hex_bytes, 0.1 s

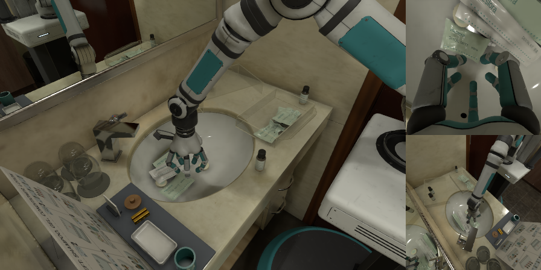R -76 674 573, -2 100 -8, 93 5 35, 54, tips 0 -35 146, 33 -11 147, 20 28 147, -21 28 147, -33 -11 146. Base. Camera 1416, -2 68 74, 100 4 0

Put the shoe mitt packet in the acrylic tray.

7FB7F5814800800800A8C800800800800800800800800800800800800800800800800800800
